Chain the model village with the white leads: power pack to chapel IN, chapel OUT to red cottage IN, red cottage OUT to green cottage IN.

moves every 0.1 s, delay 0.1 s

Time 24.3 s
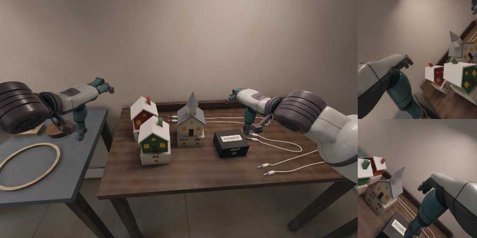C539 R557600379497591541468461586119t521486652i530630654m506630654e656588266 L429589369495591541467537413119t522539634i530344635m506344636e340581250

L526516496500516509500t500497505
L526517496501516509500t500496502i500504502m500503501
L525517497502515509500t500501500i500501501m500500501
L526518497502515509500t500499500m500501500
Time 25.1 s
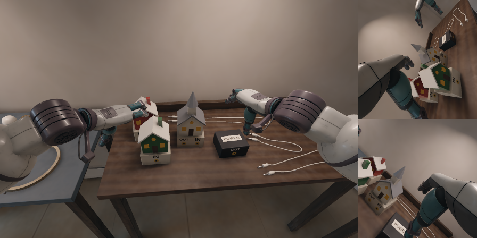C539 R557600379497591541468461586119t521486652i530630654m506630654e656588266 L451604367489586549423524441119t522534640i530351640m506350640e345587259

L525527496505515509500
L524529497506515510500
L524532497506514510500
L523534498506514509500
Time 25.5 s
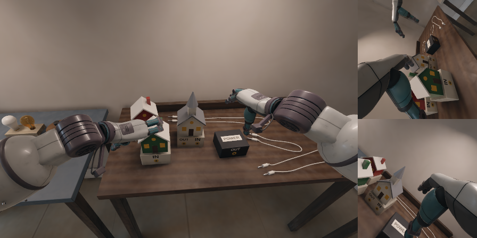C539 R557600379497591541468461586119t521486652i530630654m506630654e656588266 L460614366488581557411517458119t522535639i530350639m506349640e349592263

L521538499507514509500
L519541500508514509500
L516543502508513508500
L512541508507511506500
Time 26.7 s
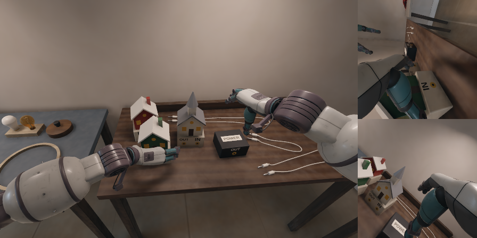C539 R557600379497591541468461586119t521486652i530630654m506630654e656588266 L473648374494567574400500492119t522535639i530349639m506349640e359603268

L499509511
L499511514500499500500
L499511514
L499510511
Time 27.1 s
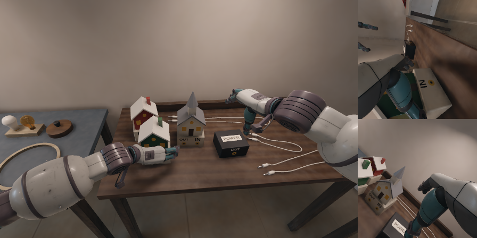C539 R557600379497591541468461586119t521486652i530630654m506630654e656588266 L472652379493567574400500491119t522535639i530349639m506349640e360604270

L499508509
L499505505
hold
hold
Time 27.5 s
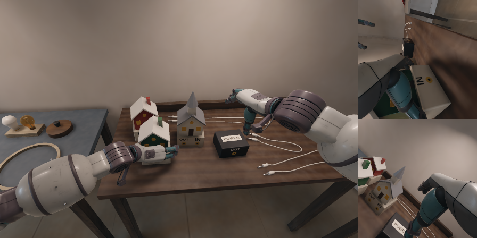C539 R557600380497591541468461586119t521486652i530630654m506630654e656588266 L472655382493567574400500491119t521536639i530349639m506349640e362605271

hold
Lt501501500i500503503m500504503
L500501500501500500500i500507506m500507506
Li500510508m500510508
Li500512508m500511508
Li500502501m500511507
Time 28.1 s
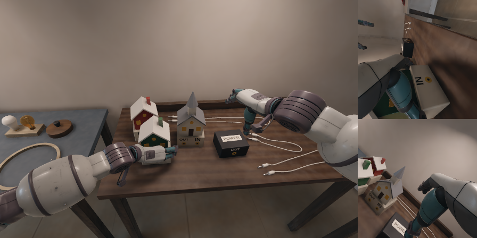C539 R557600379497591541468461586119t521486652i530630654m506630654e656588266 L472655382493566575400500491119t521537639i530355644m506355645e362605271

Lt500495503i500506502m500501500
Lt500484508i500512504m500502498
Lt501474511i499520506m500505498
L500500500t502473510i499521506m500508500
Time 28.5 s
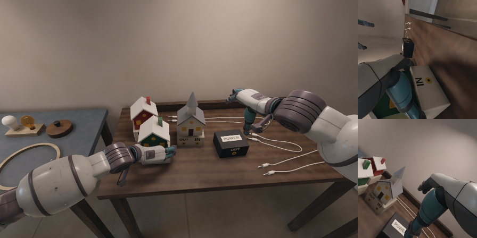C539 R557600379497591541468461586119t521486652i530630654m506630654e656588266 L472655382493566575400500491119t521533641i530360647m506362649e362605271

Lt503475508i499523507m500509503
Lt503475507i499522507m500508503
hold
hold
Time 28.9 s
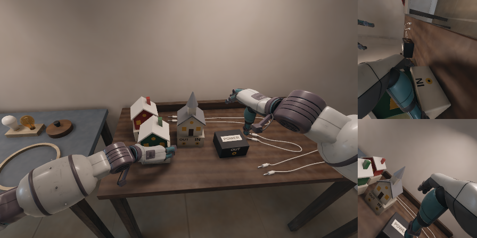C539 R557600379497591541468461586119t521486652i530630654m506630654e656588266 L472655382493566575400499491119t520524645i530364649m506368650e362605271

L496502498t502478506i499522507
L493503495499500499500
L490503492
L487502489t504481505m500509502
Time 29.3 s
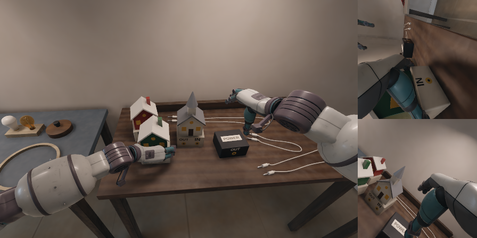C539 R557600379497591540468461586119t521486652i530630654m506630654e656588266 L471655381493567574400499491119t519522647i530360648m505366650e361604271

L483502486t504477506m501509502
L479501483
L476501480
L475501478
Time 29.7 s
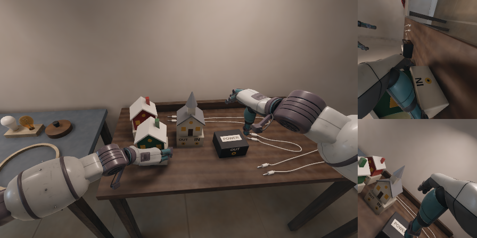C539 R557601379497591540468461586119t521486652i530630654m506630654e655588265 L467655378494567574400500492119t516520647i530358647m505364650e357602267

L474501478
L474501478
L474501477
L474501477
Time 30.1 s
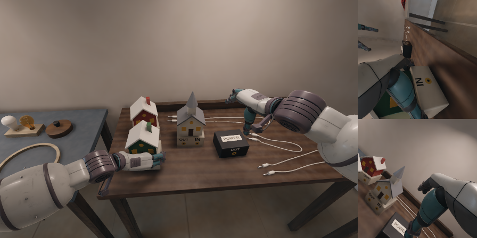C539 R557601379497591540468461586119t521486652i530630654m506630654e656588265 L459655371494567574400500493119t516520647i531358647m505364650e350597259

L474501477
L474501477
L474501477
L474501477
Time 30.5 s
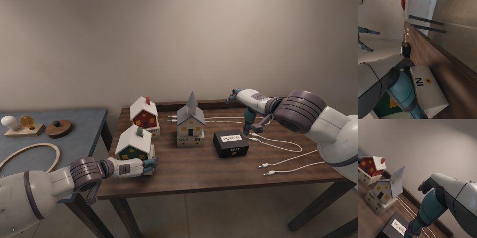C539 R557601379497591540468461586119t521486652i530630654m506630654e655588265 L451655364494567574400500492119t516520647i531359647m505364650e344591251

L475501478
L475501478
L477501479
L478501481
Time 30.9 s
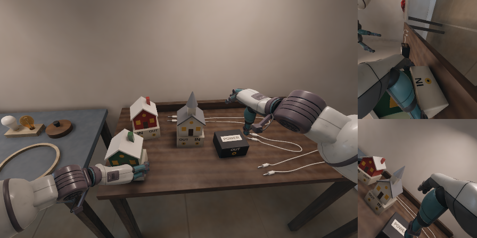C539 R557601379497591540468461586119t521486652i530630654m506630654e655588265 L443655357495567574400500492119t515520647i530359647m505364650e339585243

L480501482
L482501484
L485501486
L486501488
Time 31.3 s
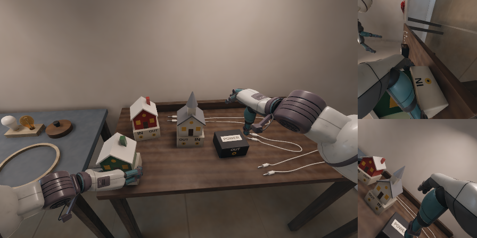C539 R557601379497591540468461586119t521486652i530630654m506630654e655588265 L437655352495567574400500493119t515520647i531359647m505364650e336580238

hold
L492501493
hold
hold
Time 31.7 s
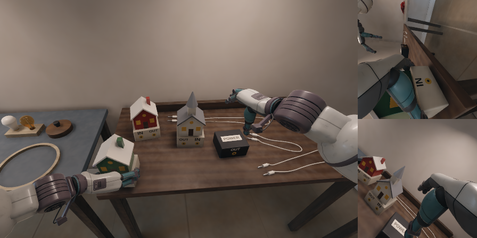C539 R557600379497591540468461586119t521486652i530630654m506630654e656588266 L435655350494567574400500493119t515520647i531359647m506364650e335578236

L495500495t502479506i499520506m500508501
Lt499494502i499506502m500502500
L497500496t499500500i500499500m500499500
L498499496m500499500
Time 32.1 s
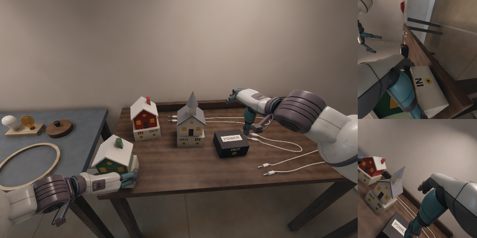C539 R557600379497591540468461586119t521486652i530630654m506630654e656588266 L434655349494567574400500492119t515521647i531360647m506364650e335577235

L499496495t501501500i500499500m500500499
L500493493t500501499i500501500m500500499
L501489489t501503498i499499498m500498497
L501487485t508508495i499495495m500492494
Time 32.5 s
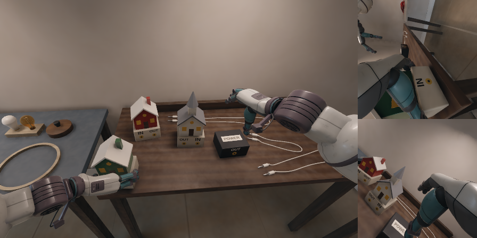C539 R557600379497591541468461586119t521486652i530630654m506630654e656588266 L434653348493567574400500491119t515523646i531356646m506362649e335576234

L501484482t502510495i499492493m500488492
L501483481t503510495i500494495
L501484482t501507496m500494496
L502487485i500500499
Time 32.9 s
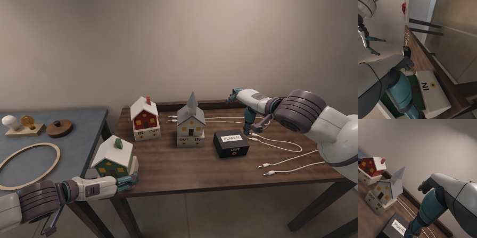C539 R557600379497591541468461586119t521486652i530630654m506630654e656588266 L434647341493567574400500491119t519532641i530349640m505351642e332571229

L501492491
hold
hold
hold
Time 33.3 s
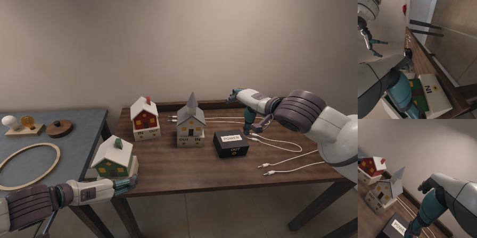C539 R557600380497591541468461586119t521486652i530630654m506630654e656588266 L435643336493567574400500491119t521536639i530350639m505349640e331568226

hold
Ri499500500m500492500
Ri496500500m500460493
Ri493500499m501433467
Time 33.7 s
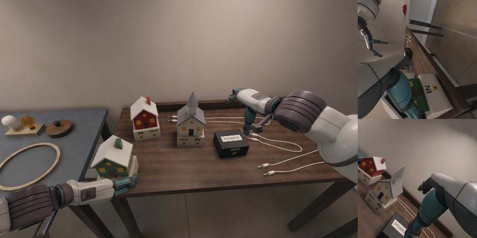C539 R557600379497591541468461586119t521486652i529630654m506626654e656588266 L435643336493567574400500491119t521536639i530350639m505349640e331568226

Ri493500499m502437445
Rm504464452
Rm502489473
Rm500497491
